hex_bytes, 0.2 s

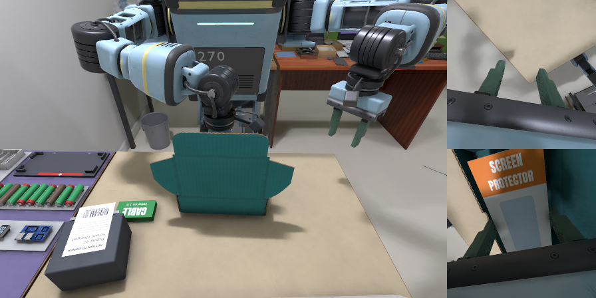R -11 396 434, 0 100 -6, -6 -6 -100, 81. L 294 332 471, 1 100 0, -61 0 79, 50. Base. Camera 1293, -1 62 79, 100 1 0

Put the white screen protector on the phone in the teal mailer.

8058038068008008005A38008008008008008008B0800800800
